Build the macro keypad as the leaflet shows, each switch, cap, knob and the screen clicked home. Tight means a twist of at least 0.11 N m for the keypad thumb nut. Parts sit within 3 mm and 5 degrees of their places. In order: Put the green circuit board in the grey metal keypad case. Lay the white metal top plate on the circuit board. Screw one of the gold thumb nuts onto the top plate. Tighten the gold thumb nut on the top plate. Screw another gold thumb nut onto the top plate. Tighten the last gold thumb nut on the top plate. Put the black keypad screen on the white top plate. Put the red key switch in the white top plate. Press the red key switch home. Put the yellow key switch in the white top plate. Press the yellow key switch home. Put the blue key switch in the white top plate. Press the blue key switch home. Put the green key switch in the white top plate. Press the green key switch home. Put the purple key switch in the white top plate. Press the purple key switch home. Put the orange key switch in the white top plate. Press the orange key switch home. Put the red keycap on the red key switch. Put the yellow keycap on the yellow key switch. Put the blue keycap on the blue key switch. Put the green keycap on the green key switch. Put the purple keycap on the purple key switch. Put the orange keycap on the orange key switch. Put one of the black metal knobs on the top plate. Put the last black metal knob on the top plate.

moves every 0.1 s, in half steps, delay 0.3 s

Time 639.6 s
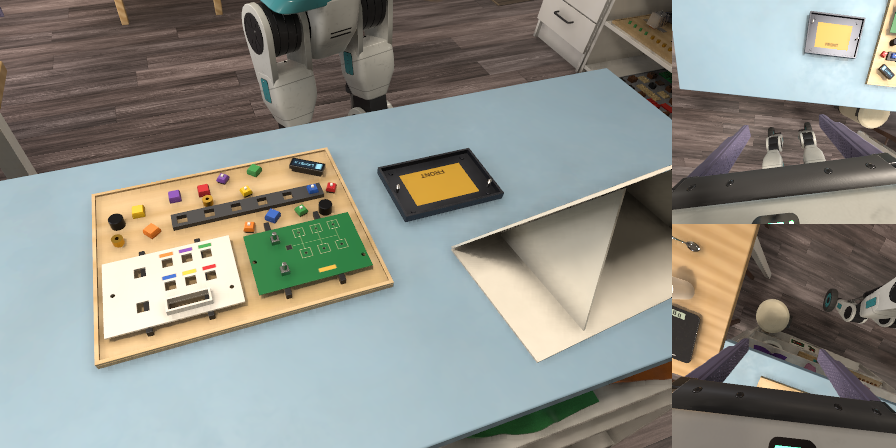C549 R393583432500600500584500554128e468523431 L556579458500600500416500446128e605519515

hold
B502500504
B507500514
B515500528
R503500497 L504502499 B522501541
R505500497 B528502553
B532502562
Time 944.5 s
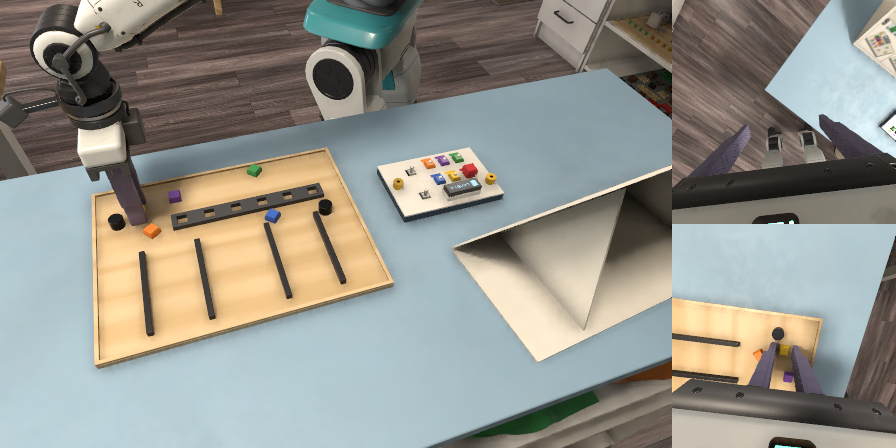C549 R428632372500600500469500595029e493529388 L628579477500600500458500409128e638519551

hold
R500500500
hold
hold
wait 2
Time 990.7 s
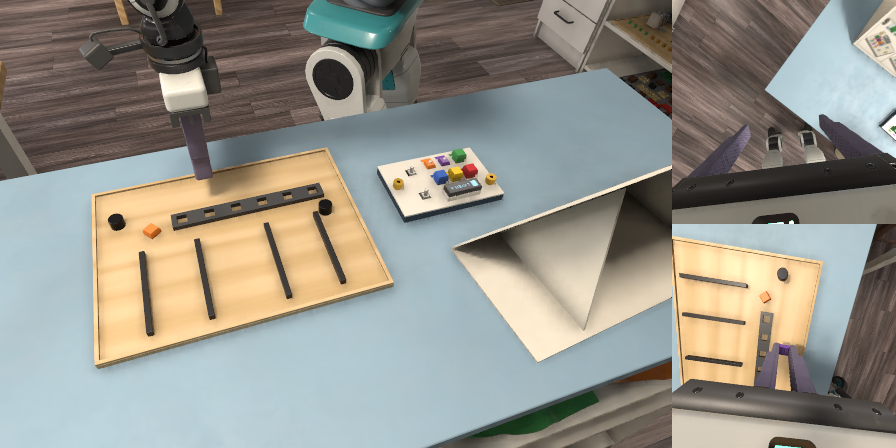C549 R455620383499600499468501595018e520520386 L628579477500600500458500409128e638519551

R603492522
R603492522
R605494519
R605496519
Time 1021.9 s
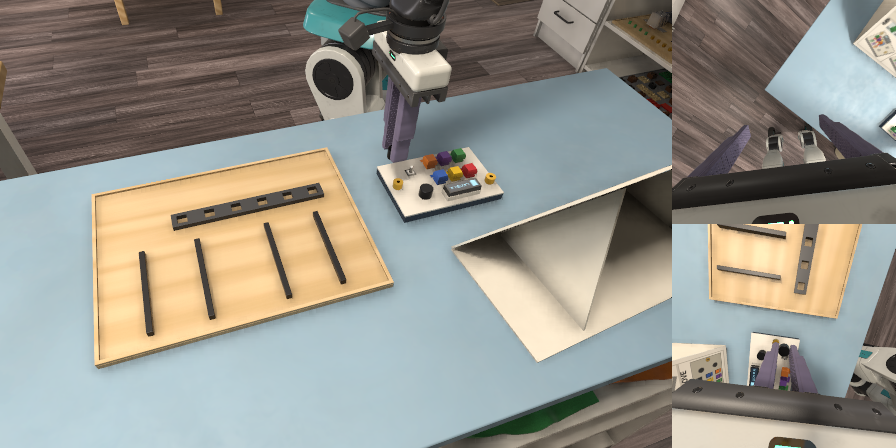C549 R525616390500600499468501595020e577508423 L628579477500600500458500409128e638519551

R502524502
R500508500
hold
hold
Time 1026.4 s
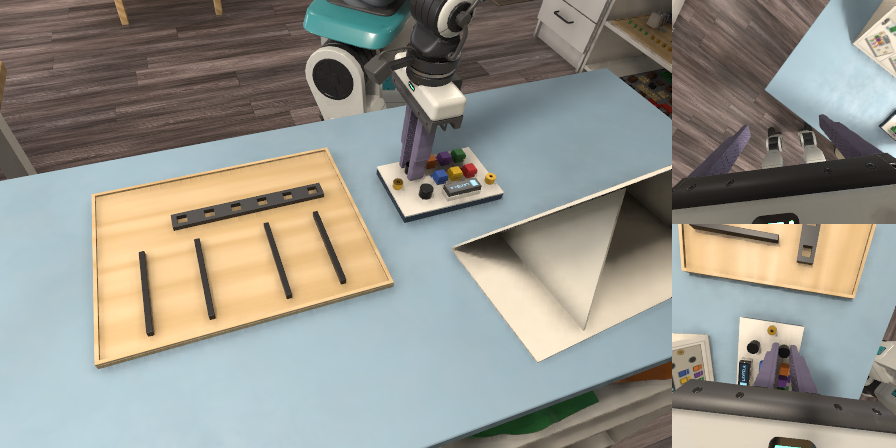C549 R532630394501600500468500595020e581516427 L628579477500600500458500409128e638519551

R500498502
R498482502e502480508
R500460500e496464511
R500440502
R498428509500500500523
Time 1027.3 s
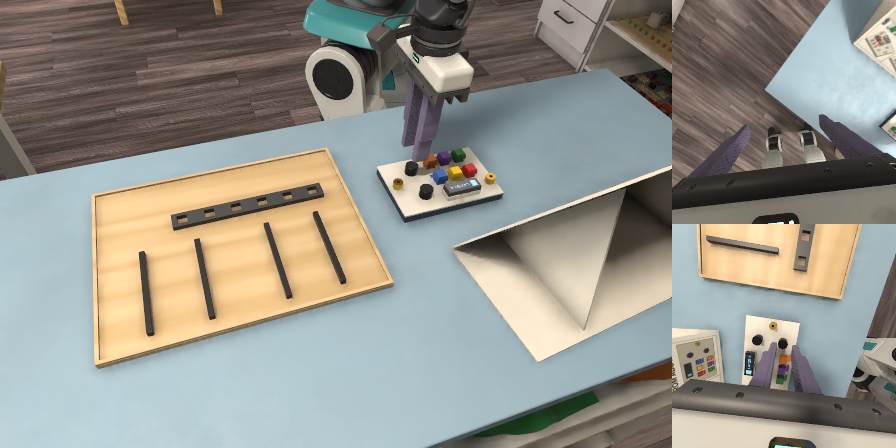C549 R532617395500600500468501595027e581507432 L628579477500600500458500409128e638519551

R490484539
hold
hold
hold
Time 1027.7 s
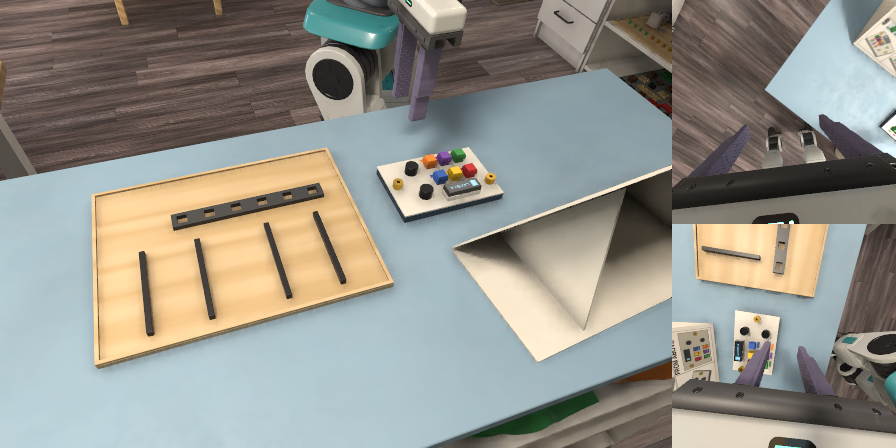C549 R528606407500600500468500595050e581498442 L628579477500600500458500409128e638519551

hold
hold
hold
hold
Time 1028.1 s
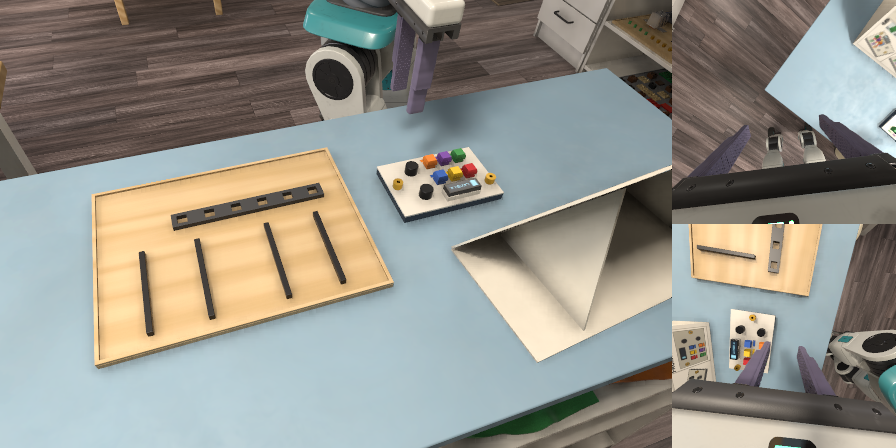C549 R528605408500600500468500595050e581498443 L628579477500600500458500409128e638519551

hold
hold
hold
hold
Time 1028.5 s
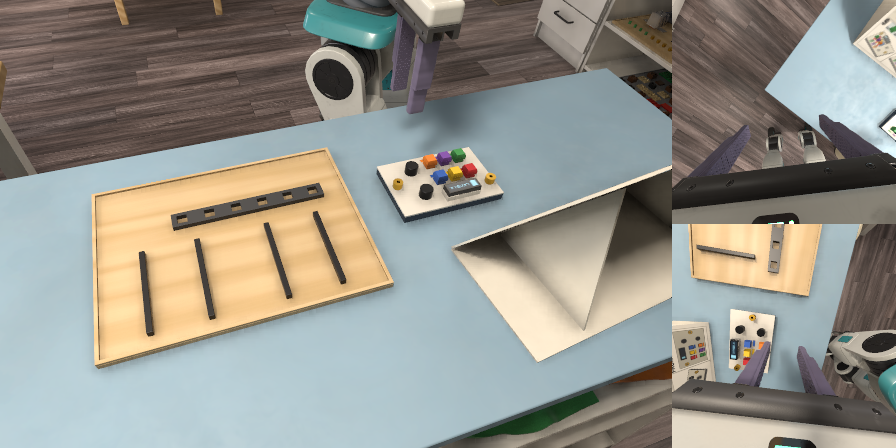C549 R528605408500600500468500595050e581498443 L628579477500600500458500409128e638519551

hold
hold
hold
hold
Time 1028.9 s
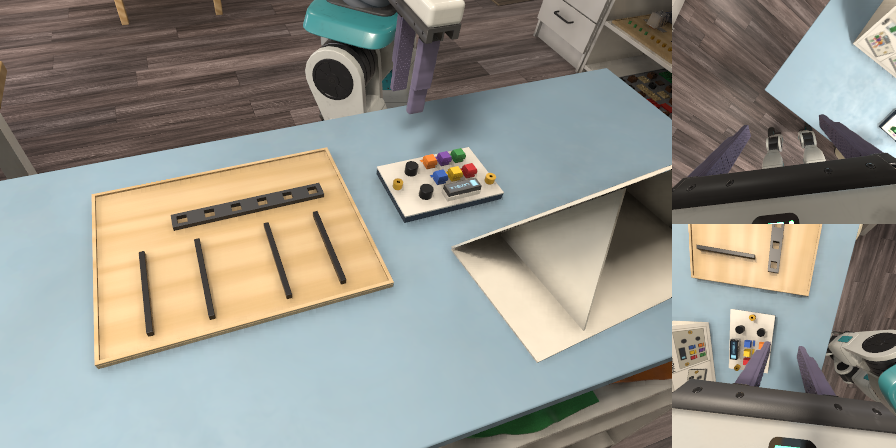C549 R528605408500600500468500595050e581498443 L628579477500600500458500409128e638519551

done
